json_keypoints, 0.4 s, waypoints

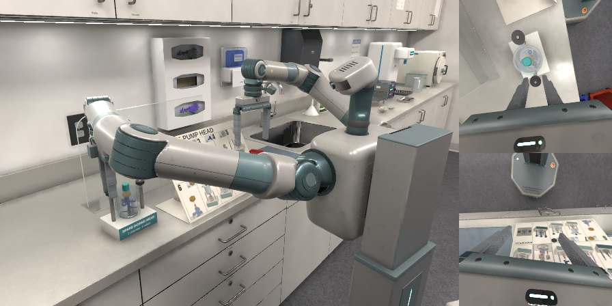R 435 79 235, 0 0 -100, 0 100 0, 128. L 494 607 151, 0 0 -100, -100 -1 0, 37. Base. Camera -479 891 615, 75 -57 -34, -61 -79 0
{"right": {"points": [435.0, 79.5, 355.0, 434.6, 5.3, 235.1, 434.7, 153.3, 234.8]}, "left": {"points": [494.4, 607.7, 270.9, 465.3, 606.8, 151.0, 522.4, 607.6, 150.7]}, "base": [0.0, 0.0, 0.000]}

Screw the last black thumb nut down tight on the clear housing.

{"right": {"points": [434.7, 79.4, 355.0, 434.5, 5.3, 235.1, 434.6, 153.3, 235.0]}, "left": {"points": [493.7, 607.2, 271.5, 467.0, 597.0, 151.5, 520.4, 617.5, 151.5]}, "base": [-0.1, 0.1, 0.001]}
